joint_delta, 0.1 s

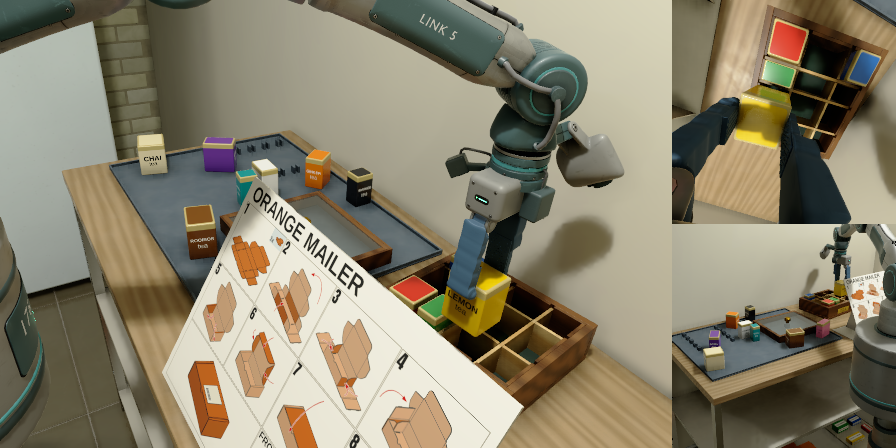R joints 19 63 52 0 65 56, 729 -240 162, -1 1 -100, 96 26 0, 53. Torso joints 258. Base. Camera 295 -666 565, 38 77 -51, 91 -42 4

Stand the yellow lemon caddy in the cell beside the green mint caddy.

R502508494498496499490 B500500500
